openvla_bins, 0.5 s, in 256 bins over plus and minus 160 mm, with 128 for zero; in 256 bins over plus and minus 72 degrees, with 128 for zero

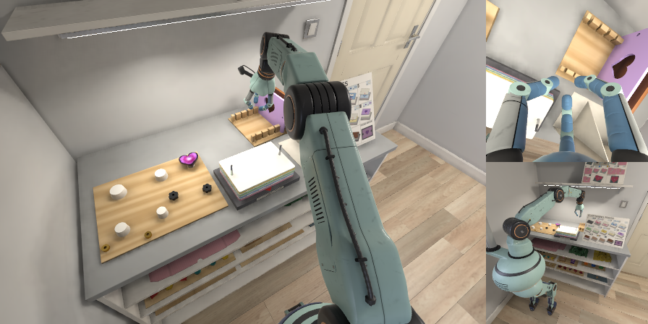R 52 -225 892, -16 46 87, 86 -37 35, 28, tips 0 -22 147, 19 11 147, -19 11 146. Base. Head -27 46. Camera 1561, 0 -69 -72

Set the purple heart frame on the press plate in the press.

128 128 128 128 128 128 51 128 128 128 128 128 128 128 128 128 163 63 128 128 128
